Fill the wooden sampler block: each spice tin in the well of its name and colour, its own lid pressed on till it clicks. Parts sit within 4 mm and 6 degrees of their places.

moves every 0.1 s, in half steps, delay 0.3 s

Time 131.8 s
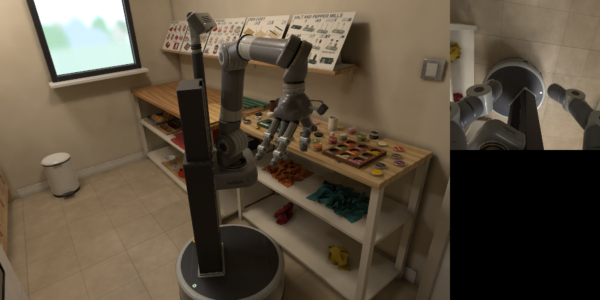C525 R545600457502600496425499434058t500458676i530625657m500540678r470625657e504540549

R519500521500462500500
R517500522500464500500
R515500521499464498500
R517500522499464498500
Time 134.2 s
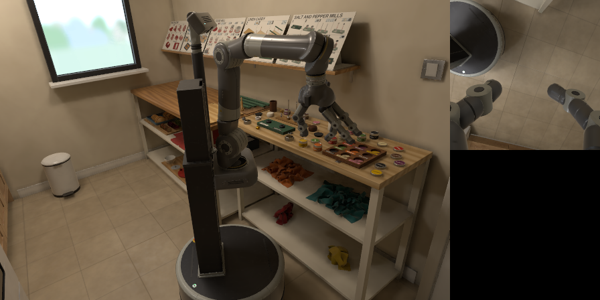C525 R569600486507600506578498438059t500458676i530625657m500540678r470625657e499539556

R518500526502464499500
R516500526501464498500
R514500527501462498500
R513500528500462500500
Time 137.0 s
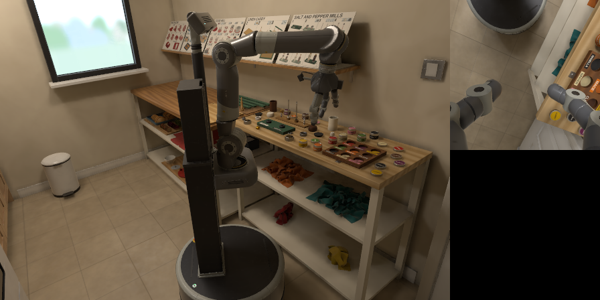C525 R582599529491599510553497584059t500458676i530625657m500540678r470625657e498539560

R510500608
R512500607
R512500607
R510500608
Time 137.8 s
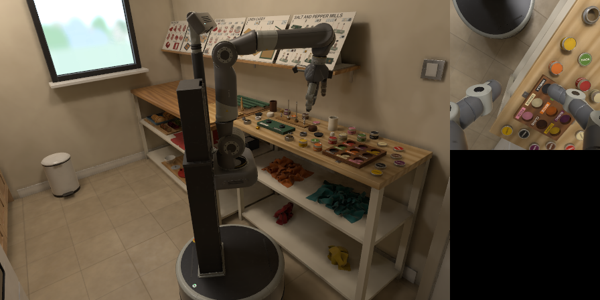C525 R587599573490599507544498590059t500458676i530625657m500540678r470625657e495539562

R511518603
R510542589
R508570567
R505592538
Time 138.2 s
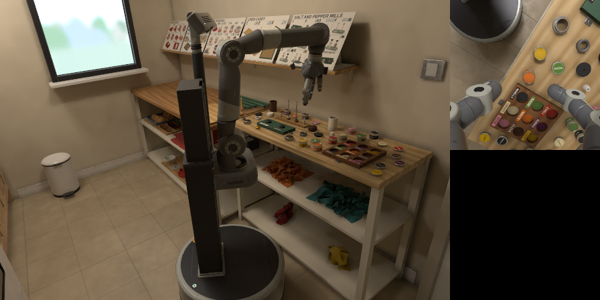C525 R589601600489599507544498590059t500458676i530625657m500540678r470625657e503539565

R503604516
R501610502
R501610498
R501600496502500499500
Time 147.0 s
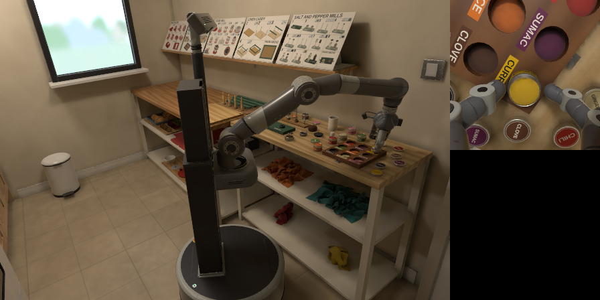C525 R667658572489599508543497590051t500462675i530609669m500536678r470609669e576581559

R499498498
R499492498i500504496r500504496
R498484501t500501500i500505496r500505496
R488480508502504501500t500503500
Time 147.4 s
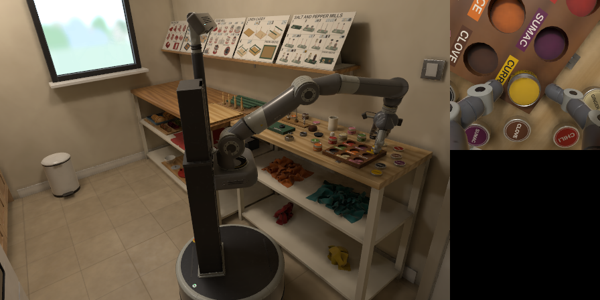C525 R667658572489599508543497590054t500459676i530621660m500537678r470621660e576581559

R473480514504508505500i500504496r500504496
R457478524505512509500i500501499r500501499
R445474533506516513500
R438468542508520514500
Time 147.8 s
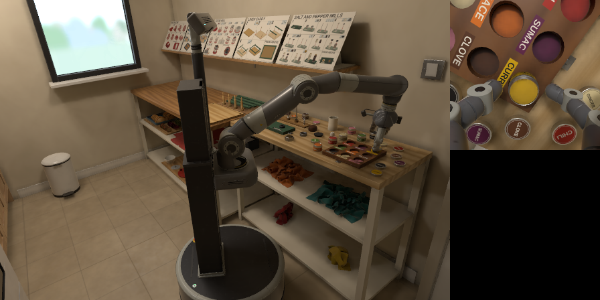C525 R665655572488599510545497589054t500459676i530624658m500537678r470624658e575580559

R434462551511522515500
R435458562510524514500
R440460571508522512500
R444464578507520510500
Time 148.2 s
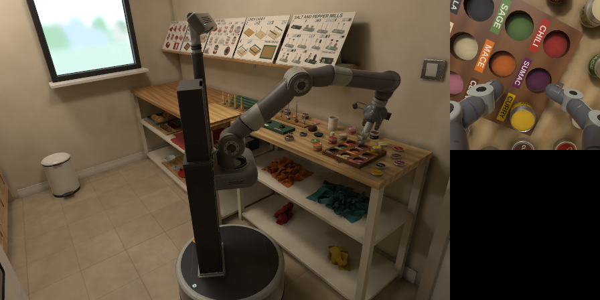C525 R650647582480596518559497581053t500460676i530625657m500537678r470625657e566569560

R446468583509518510500
R445470581509518510500
R443472580509518510500
R441474581511520509500
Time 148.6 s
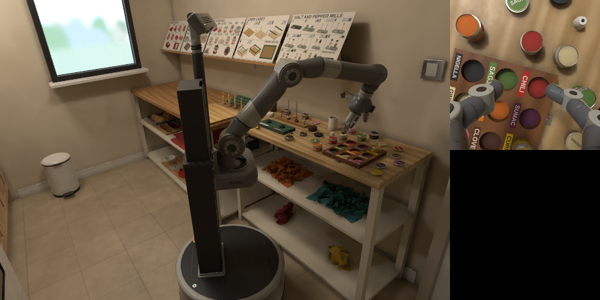C525 R637639600477593528572497570053t500460676i530624657m500537678r470624657e557560563

R440476577513522509500
R439480573516522510500
R438482571516522510500
R436482572516524510500
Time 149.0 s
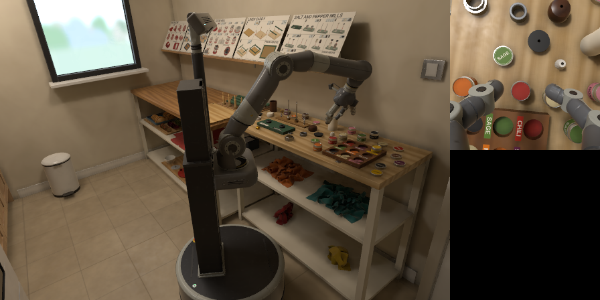C525 R626634615476590537581497559053t500460676i530624657m500537678r470624657e550555565

R434484572517524509500
R436486572519524507500
R438488571519524507500
R439488575516524505500
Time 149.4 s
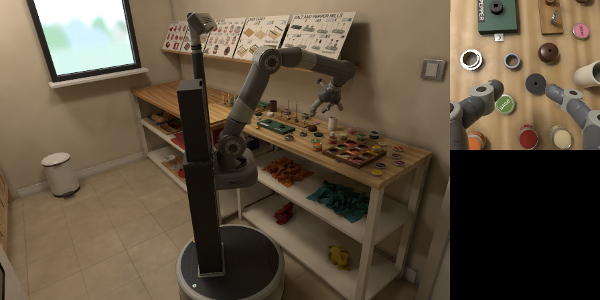C525 R612630632478583551590498543053t500460676i530624657m500537678r470624657e538549567

R443490580516522505500
R447492585518522503500
R452494588516522504500
R457496591513522502500
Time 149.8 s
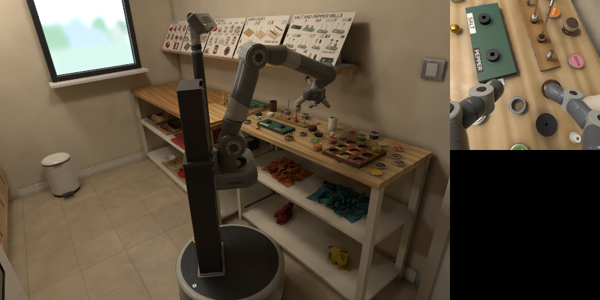C525 R598627649485575565597498525053t500460676i530624657m500537678r470624657e524543567

R464498595513522500500
R471500599510522499500
R479502603508522500500
R488506604508522500500
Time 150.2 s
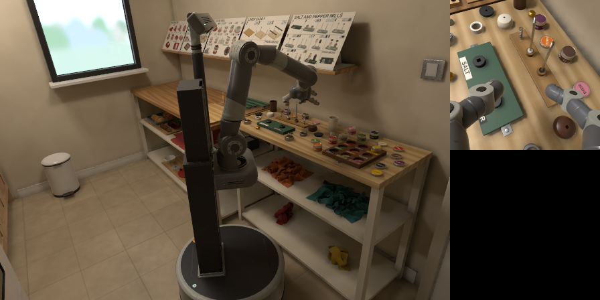C525 R588626669495567574600498508053t500460676i530624657m500537678r470624657e515541569

R495508602506522498500
R502508602501524498500
R506510601501524498500
R507510592499522498500
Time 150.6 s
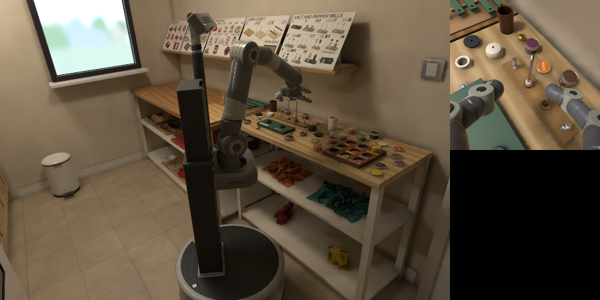C525 R584627692507563578600499491053t500460676i530624657m500537678r470624657e516542573

R509512579499520498500
R510510572499520498500
R511512564498520499500e493518565
R511514557498520499500e486520565
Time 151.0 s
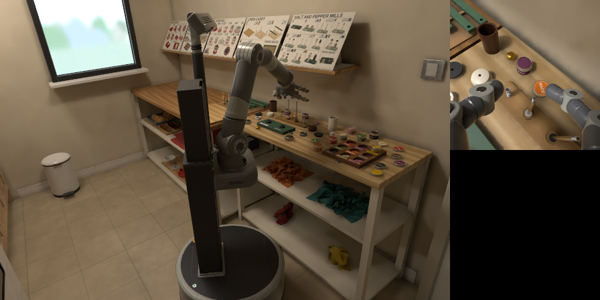C525 R586630715522563575596499473053t500460676i530624657m500537678r470624657e522546587

R514514552498520499500e479522567
R513516550496520499500e471524569
R514518546494522500500e464530574
R512522546494524502500e461536577
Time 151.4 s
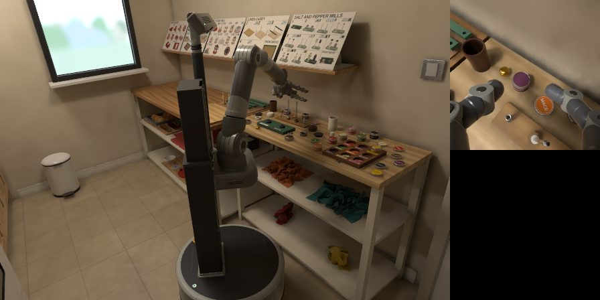C525 R588633727532565569591499459053t500460676i530624657m500537678r470624657e519550601

R511526545494528502500e454544583
R513530542492532502500
R509532535492534502500
R508536527493536504500
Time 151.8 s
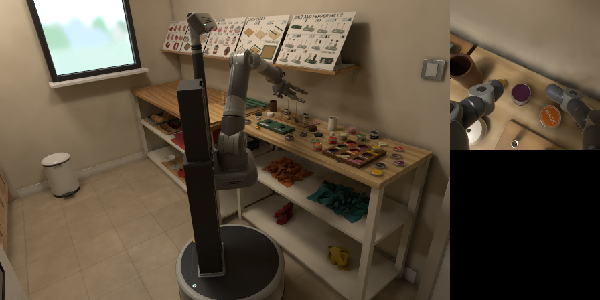C525 R591638737542568559582499443053t500460676i530624657m500537678r470624657e511558617

R505538517494536506500e472560565
R502540508492534507500e480556552
R499536496493530504500
R495530491495522504500
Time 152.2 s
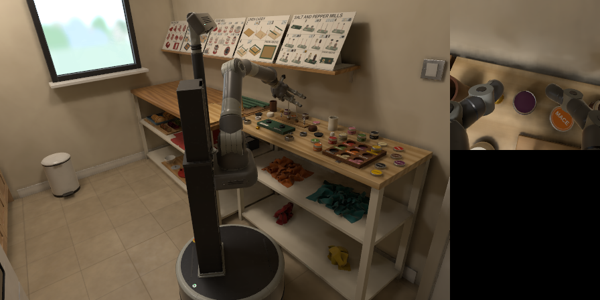C525 R593645743552573545566499425053t500460676i530624657m500537678r470624657e504568630

R497522489497516503500
R497516490499510502500
R496508495499506502500
hold
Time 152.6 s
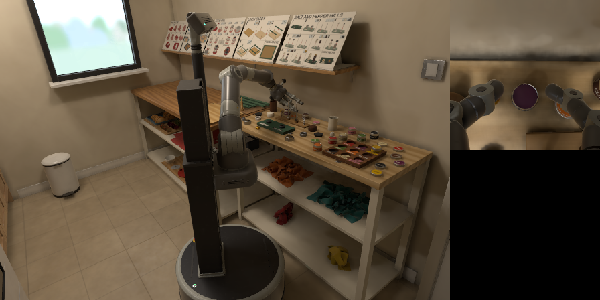C525 R592652742556577530550498413053t500460676i530624657m500537678r470624657e500578639

R501500498500500500500
hold
hold
hold
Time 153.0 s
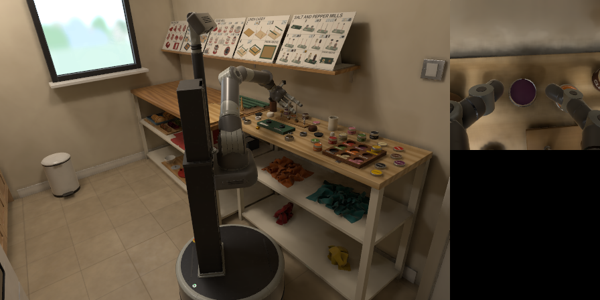C525 R592654741557578528547498412053t500460676i530624657m500537678r470624657e499580641

hold
R502508499
R502518499499502502500
R502524499
R502522499499502502500
R500518500499502502500
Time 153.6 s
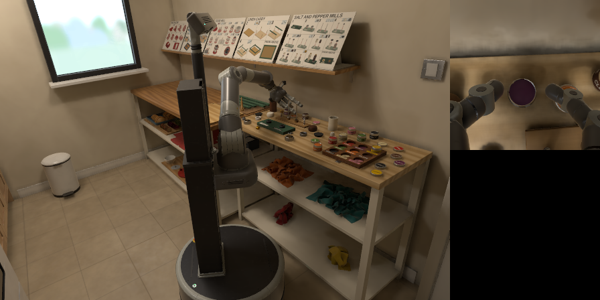C525 R592656740556578527546498411053t500460676i530624657m500537678r470624657e500580641

R500514500499502502500
hold
R500500500
R500500500
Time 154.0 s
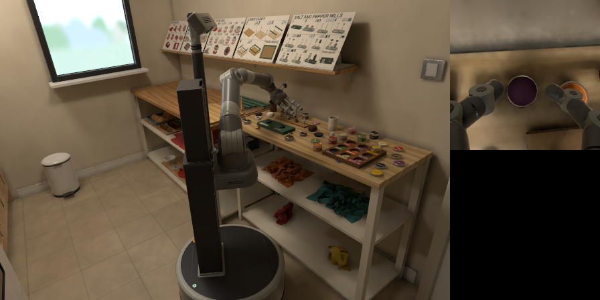C525 R592660741555580525545498411053t500461676i530624657m500537678r470624657e501583643

hold
Rt500505500m500497501
Rt500506500m500496501
Rm500495500
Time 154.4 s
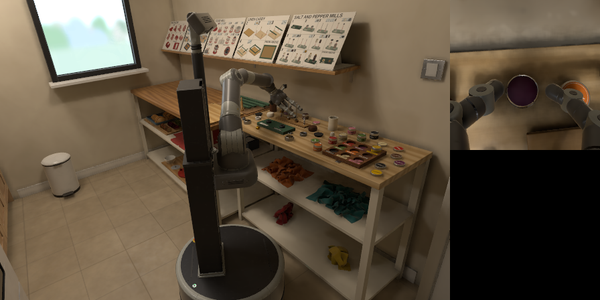C525 R592660741555580525545498411053t500461676i530624657m500537678r470624657e501583643

Rt500506500m500494500
Rt500502499m500498499
Rt500511497i500497502m500484496r500497502
Rt500522493i500494505m500468488r500494505
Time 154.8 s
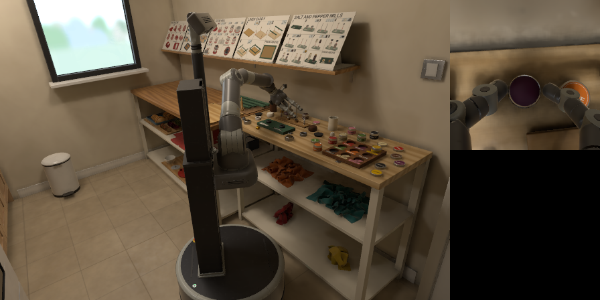C525 R592660741555580525545498411042t500466676i530624657m500532678r470624657e501583643

Rt500529489i500493506m500458481r500493506
Rt500526490i500492506m500462483r500492506
R500494500t500524491i500492506m500464485r500492506
R500490500t500521493i500492506m500468488r500492506
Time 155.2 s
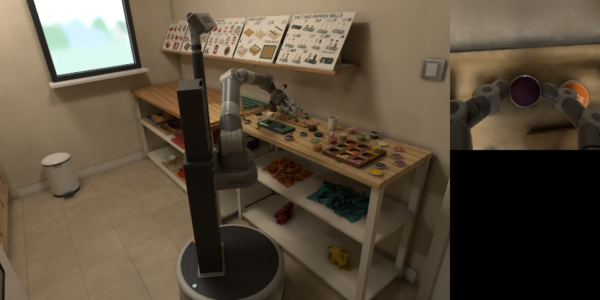C525 R592660741555580525545498411037t500469676i530619661m500529678r470619661e501583643

R502484501501498498500t500520494i500492505m500470489r500492505
R506480505503496495500t500519494i500492505m500471489r500492505
R506474506504494493500t500518494i500492505m500472490r500492505
R507468508506492492500t500518495i500492505m500473491r500492505
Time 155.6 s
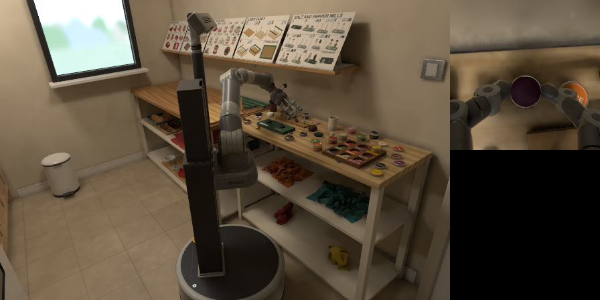C525 R593658741555579526545498411037t500469675i530610669m500529678r470610669e501582642

R508458506505490490500t500517495i500493504r500493504
R511450501507486488500i500496502m500474491r500496502
R512442490509482487500
R516438476509478489500t500516495i500499500m500475492r500499500
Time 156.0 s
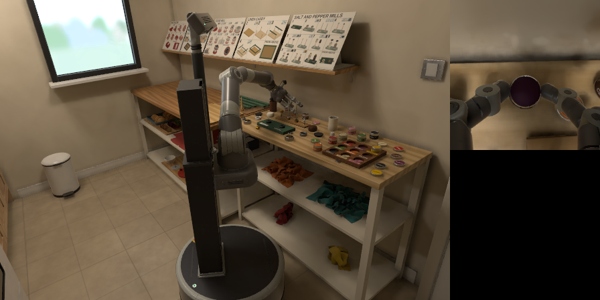C525 R594651743558574532550498414037t500469676i530600674m500529678r470600674e500579640

R525440453508474491500i500499500r500499500
R536448426506474494500i500498501m500476492r500498501
R540460411503478497500i500497501r500497501
R536474405500482500500
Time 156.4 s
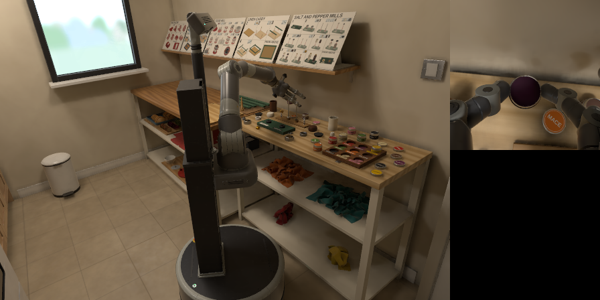C525 R597640740559568545562498422037t500469676i530598675m500530678r470598675e500570633

R537484403499484502500
R540488398497486505500e546462411
R539494396497488505500e531470424
R536500399497490503500e523476432
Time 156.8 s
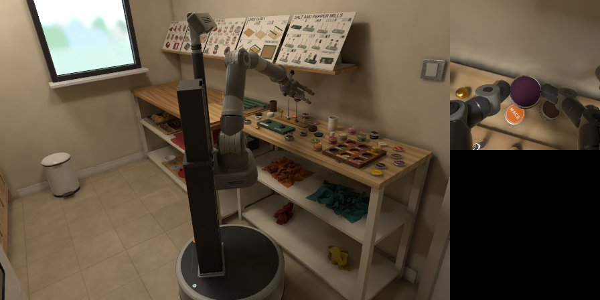C525 R607632717551565555575497434037t500469676i530594676m500530678r470594676e512552607

R538502398495490504500e517482440
R538504398495492504500e515488447
R536508399495492504500e514490450
R534510398495490504500
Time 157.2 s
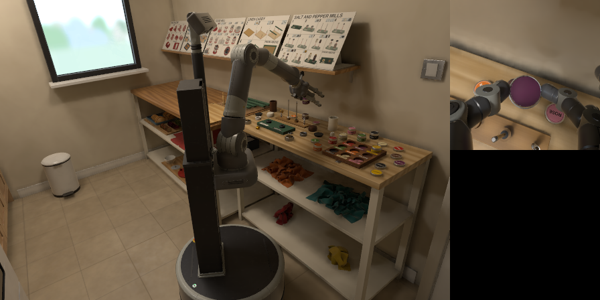C525 R615631694545568558580498440037t500469676i530594676m500530678r470594676e518546591

R535512395495490504500
R535512395493490504500
R534514398493488504500
R536514397493488504500
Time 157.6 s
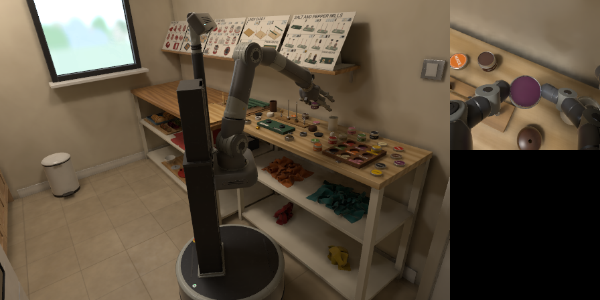C525 R622633675541570558583498445037t500469676i530594676m500530678r470594676e520544583

R537516397493486504500
R538518398492484502500
R541520400492484502500
R542522399491482505500
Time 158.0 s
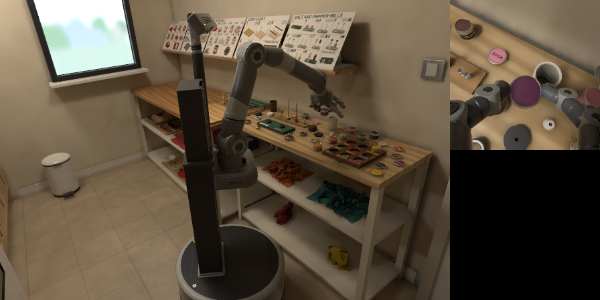C525 R630637649532575558589498454037t500469676i530594676m500530678r470594676e524544575

R546522402493482504500
R548526404492486502500
R546526404492488502500
R544524403492486502500
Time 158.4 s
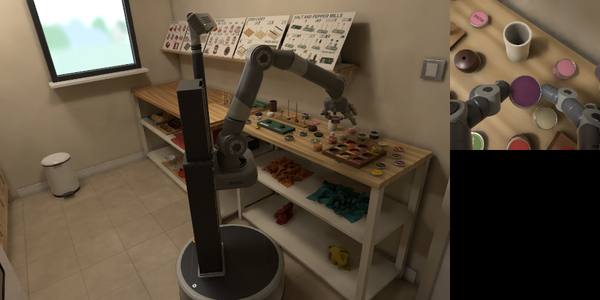C525 R638641629524578557593498465037t500469676i530594676m500530678r470594676e531546573

R543520401492484502500
R541518402490484501500
R536518412490484501500
R529516424492482502500
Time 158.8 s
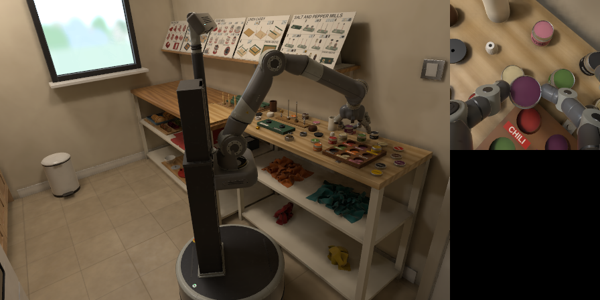C525 R649647604515582555597498477037t500469676i530594676m500530678r470594676e547554567

R522516443494484502500e538528488
R514516462496488499500
R505510482
R502502493498498501500
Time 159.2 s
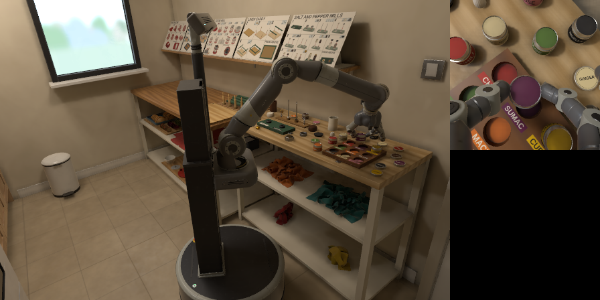C525 R656651587507586551599498490037t500469676i530594676m500530678r470594676e558561563

hold
hold
hold
R499500498
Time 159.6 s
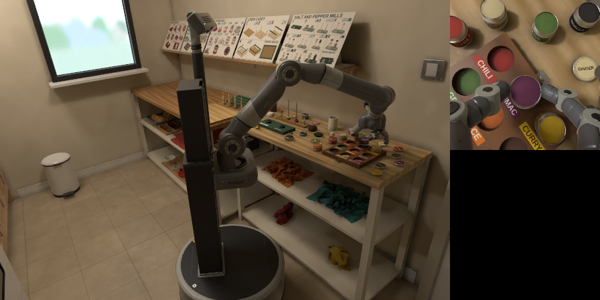C525 R657652585505586550600498494037t500469676i530594676m500530678r470594676e560562562

R500502500
R500510500
R500514500
R500512500
R500508500
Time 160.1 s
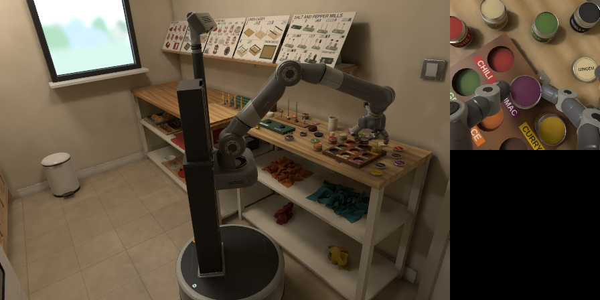C525 R657652585505586550600498493037t500469676i530594676m500530678r470594676e560563562

R501506502
R499504502
R499504502
R501506502502500499500
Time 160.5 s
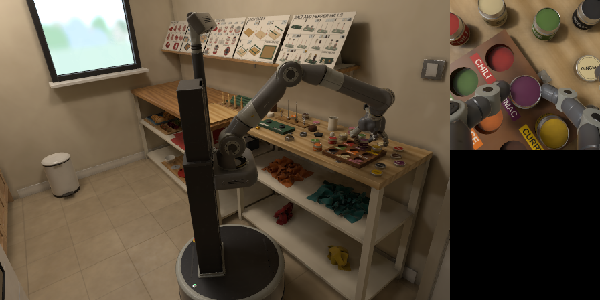C525 R657655585505586550600498493037t500469676i530594676m500530678r470594676e561563562

R499510498508500500500
R498512492514500498500
R500512492516500499500
R500510494515500500500
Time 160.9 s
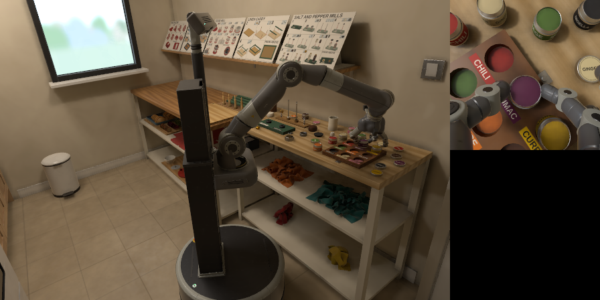C525 R657656585505586551600498493037t500469676i530594676m500530678r470594676e561563562

hold
hold
hold
hold
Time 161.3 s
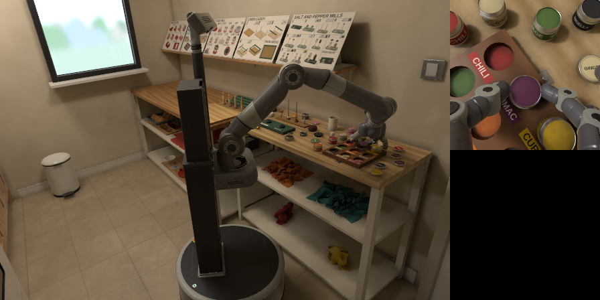C525 R657658584506580560600498493037t500469675i530594676m500530678r470594676e563565557

Rt500509498m500485496
Rt500502500m500497500
Rt500499500m500501500
Rt500497500m500502500
Rt500496500m500503500
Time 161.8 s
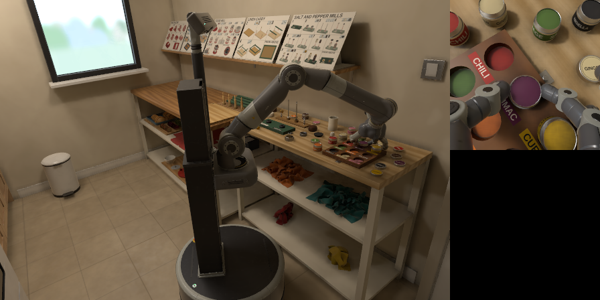C525 R657658584506580560600498493037t500469675i530594676m500530678r470594676e563565557

Rt500493500i500506497m500505500r500506497
Rt500488500i500516491m500508499r500516491
Rt500488500i500520488r500520488
Rt500489500i500519488m500504500r500519488
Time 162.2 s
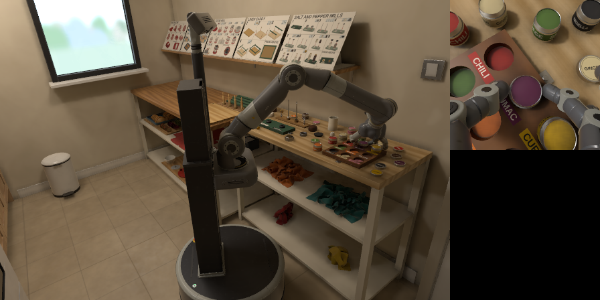C525 R657658584506580560600498493042t500467676i530594676m500533678r470594676e563565557

Rt500492500i500515489r500515489
R500500500
Ri500506495r500506495
R500496500t500499501
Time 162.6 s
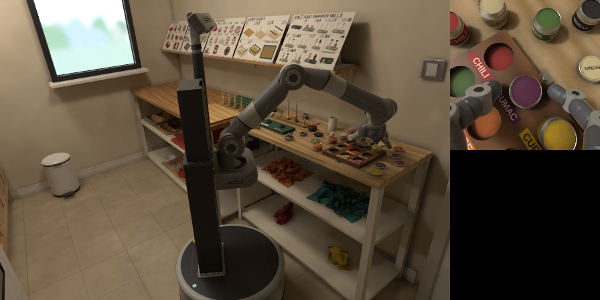C525 R657658584506580560600498493062t500455675i530616664m500541678r470616664e563565557

R500488500t500500501
R501478502498504499500t500504501
R502470506494508500500t500505500
R503468516490510501500
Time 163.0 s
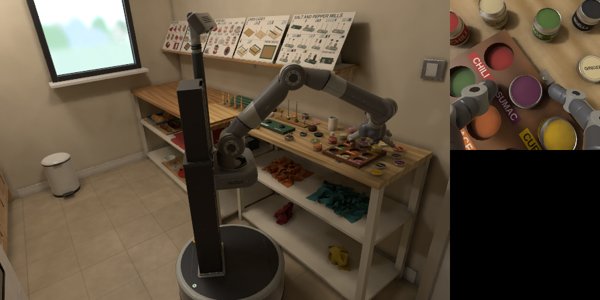C525 R657658584506580560600498493066t500452676i530624657m500541678r470624657e562565557

R506470527484514503500
R509476537480520504500
R514480546478522504500
R515488550475524506500
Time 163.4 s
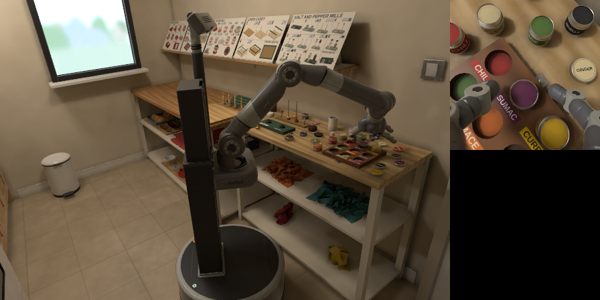C525 R657652586509582556599497488062t500456676i530624657m500541678r470624657e559562560

R518494551475526506500
R516496552475526508500
R518500551476524509500
R518502553478524509500
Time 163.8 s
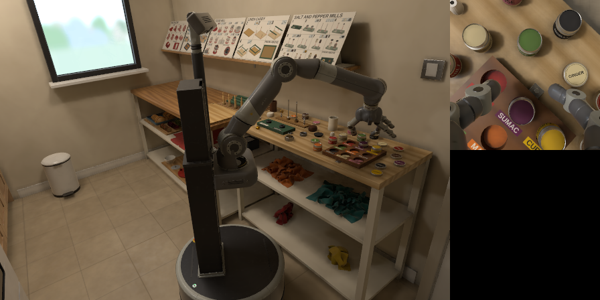C525 R660648596514592537595498470061t500457676i530624657m500541678r470624657e555560574

R518504551480522508500
R513508544483516507500
R510514533489512505500
R506514519493508504500
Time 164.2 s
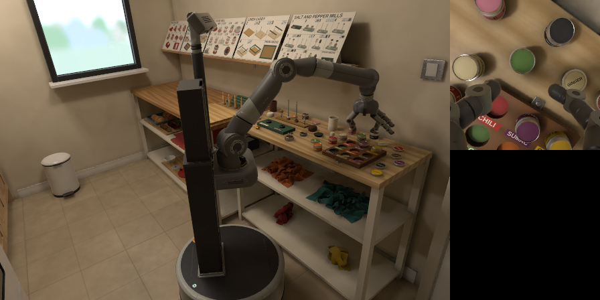C525 R664648606513597520589498454061t500457676i530624657m500541678r470624657e558564584

R502506508
R501502502
R499498498
hold
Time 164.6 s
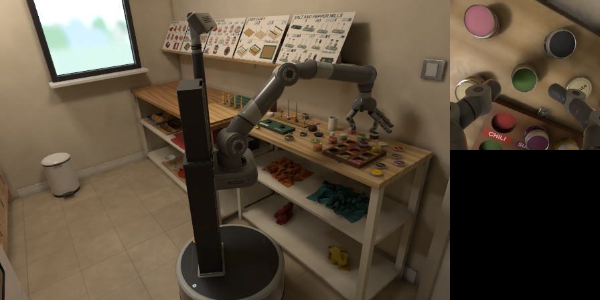C525 R666651613510599509584497445061t500457676i530624657m500541678r470624657e562572592

hold
R502514499
R502528501
R502536501
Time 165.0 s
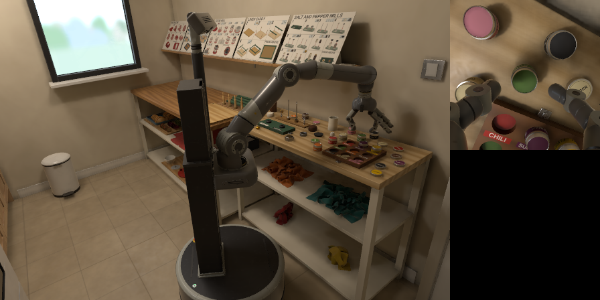C525 R666651613510599509584497446061t500457676i530624657m500541678r470624657e562572592

R500534500
R499526498
R500520500
R500510500
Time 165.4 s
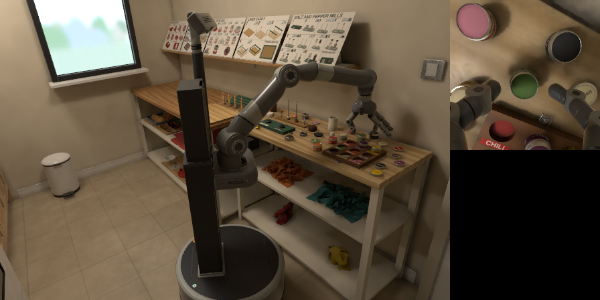C525 R667657613509599509584497446061t500457676i530624657m500541678r470624657e564573593

hold
hold
hold
hold
